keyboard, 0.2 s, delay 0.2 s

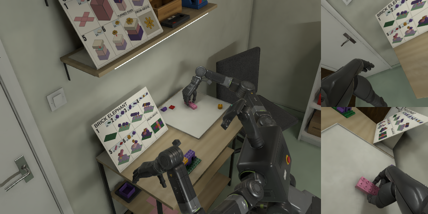R 119 1192 1590, 0 100 0, -80 0 -59, 17, tips 15 23 125, 15 67 126, 6 43 74, -10 40 66, -22 39 59. L -105 985 793, 0 100 0, 91 0 -41, 96, tips 15 12 123, 21 -106 124, 4 -106 125, -13 -107 122, -28 -104 102. Base. Camera 2001, -4 61 79, 100 7 0

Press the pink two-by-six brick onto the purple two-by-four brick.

R> x17 thumb 2 14 -6 index 3 -12 -7 middle 0 0 -1 ring 0 0 -1 little 0 0 -1
